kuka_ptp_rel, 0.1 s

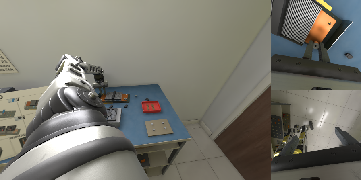R joints 50 87 -20 128 -72 115 -137, 280 -356 1143, 0 0 -100, 0 -100 0, 110. L joints 39 92 -83 45 -54 62 -162, 187 745 883, 0 0 -100, -97 26 0, 18. Torso joints 471. Base. Head 57 36. Camera 87 74 1360, 44 68 -58, 84 -54 0

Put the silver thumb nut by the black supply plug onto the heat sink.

L: PTP_REL {A1 -0.26, A2 -0.04, A3 0.24, A4 -0.11, A5 0.08, A6 0.06, A7 5.99}
L: GRIP(0.0)
